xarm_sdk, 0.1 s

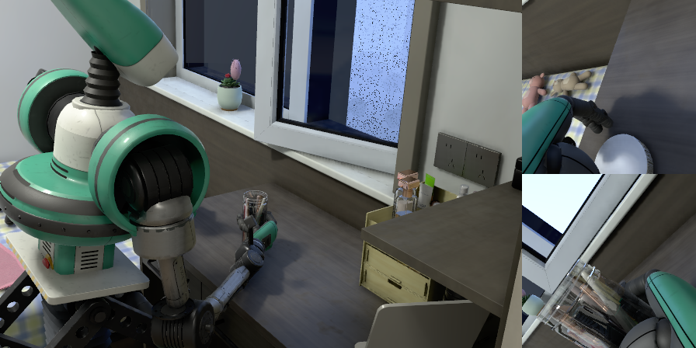R 488 136 80, 14 99 5, 99 -14 2, 28, tips 16 21 123, 21 69 125, 5 59 124, -12 64 120, -27 79 109. L 408 366 27, 0 1 -100, -76 -65 -1, 85, tips 15 3 125, 23 -95 126, 6 -98 126, -10 -40 67, -21 -40 59. Base. Camera -364 -1079 781, 55 75 -37, 82 -58 3
right.set_servo_cartesian([487.8, 136.5, 80.0, 17.6, -86.8, -115.6])
right.set_gripper_position(248)
right.move_thumb(16.1, 20.7, 122.7)
right.move_index(21.0, 68.5, 124.7)
right.move_middle(4.7, 59.0, 124.3)
right.move_ring(-11.8, 63.9, 120.3)
right.move_little(-27.0, 78.6, 108.7)
left.set_servo_cartesian([408.1, 365.7, 26.9, -179.4, 0.6, -49.2])
left.set_gripper_position(751)
left.move_thumb(15.5, 3.3, 125.1)
left.move_index(23.3, -95.2, 125.6)
left.move_middle(6.4, -97.8, 125.6)
left.move_ring(-9.6, -40.2, 66.5)
left.move_little(-20.8, -39.6, 59.1)
base.move(0.0, 0.0, 0.0)

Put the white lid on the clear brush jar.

right.set_servo_cartesian([487.9, 136.0, 79.3, 16.2, -86.6, -114.2])
right.set_gripper_position(119)
right.move_thumb(16.1, 49.3, 115.8)
right.move_index(20.5, 51.6, 120.7)
right.move_middle(4.8, 50.1, 120.6)
right.move_ring(-11.4, 57.8, 118.2)
right.move_little(-27.3, 77.2, 108.9)
left.set_servo_cartesian([408.3, 365.8, 16.5, -179.4, 0.6, -49.2])
left.set_gripper_position(725)
left.move_thumb(15.4, 1.3, 125.1)
left.move_index(23.3, -94.7, 124.9)
left.move_middle(6.4, -94.8, 125.6)
left.move_ring(-9.7, -40.2, 66.8)
left.move_little(-20.8, -38.6, 60.1)
base.move(-0.2, -0.2, 0.0)
